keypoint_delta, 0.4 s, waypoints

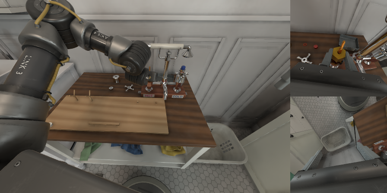R 462 186 225, 0 100 0, -96 0 28, 110. L 24 323 504, 26 54 80, 95 0 -31, 36. Base. Head 16 44. Camera 457, 0 70 72, 100 0 0

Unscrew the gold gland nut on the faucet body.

R500500500 L500500500514500496486500505 B500500500
